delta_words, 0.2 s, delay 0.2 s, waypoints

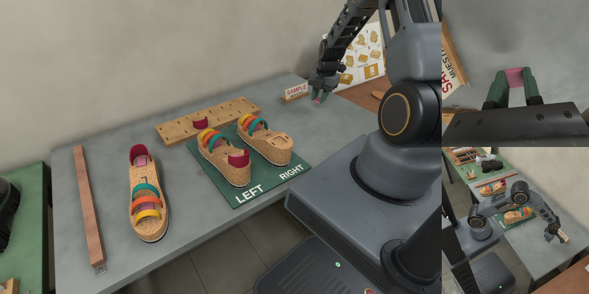R 368 494 846, -1 100 1, 70 1 -71, 25. Base. Camera 555, -3 66 75, 100 5 0

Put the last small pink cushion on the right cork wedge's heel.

R left 61 up 26 near 83 ccw 21 close 2 B499500500
